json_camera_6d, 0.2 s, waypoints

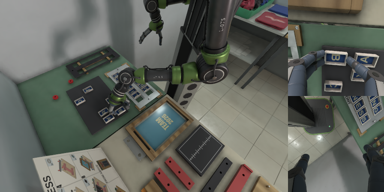R 48 -373 915, -25 60 76, -95 0 -31, 126, tips 0 -75 146, 12 74 147, -12 74 147. L -135 78 748, -3 58 81, -78 50 -39, 49, tips 0 33 145, 12 -33 146, -12 -33 146. Base. Camera 1534, 4 -59 -81
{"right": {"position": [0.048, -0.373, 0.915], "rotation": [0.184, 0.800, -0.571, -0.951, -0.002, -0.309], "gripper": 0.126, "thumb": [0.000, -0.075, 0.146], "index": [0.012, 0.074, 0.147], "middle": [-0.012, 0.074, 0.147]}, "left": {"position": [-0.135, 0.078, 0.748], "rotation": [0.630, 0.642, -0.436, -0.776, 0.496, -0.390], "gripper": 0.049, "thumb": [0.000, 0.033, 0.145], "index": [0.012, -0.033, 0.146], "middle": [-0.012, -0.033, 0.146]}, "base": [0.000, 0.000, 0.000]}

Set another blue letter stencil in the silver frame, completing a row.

{"right": {"position": [0.047, -0.373, 0.915], "rotation": [0.182, 0.800, -0.572, -0.949, -0.009, -0.315], "gripper": 0.126, "thumb": [0.000, -0.075, 0.146], "index": [0.012, 0.074, 0.147], "middle": [-0.012, 0.074, 0.147]}, "left": {"position": [-0.125, 0.060, 0.737], "rotation": [0.630, 0.642, -0.436, -0.776, 0.496, -0.391], "gripper": 0.035, "thumb": [0.000, 0.020, 0.142], "index": [0.012, -0.023, 0.144], "middle": [-0.012, -0.023, 0.144]}, "base": [0.000, 0.000, 0.000]}
